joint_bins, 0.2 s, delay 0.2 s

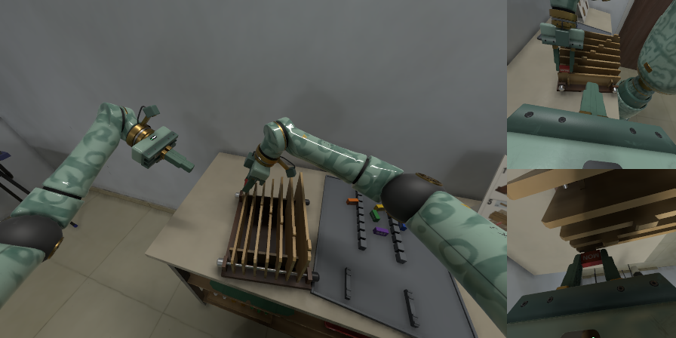R joints 81 14 -73 74 -126 89 -53, 571 20 896, 5 41 -91, -99 13 1, 33. L joints 64 33 -30 74 157 -129 -24, 528 174 1009, -27 -82 -50, -95 31 1, 0. Torso joints 279. Base. Head 0 42. Camera 174 0 1321, 74 0 -67, 0 -100 0

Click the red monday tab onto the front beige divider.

125 127 127 126 128 125 128 54 128 128 128 128 128 128 128 0 128 128 128 128 128 128
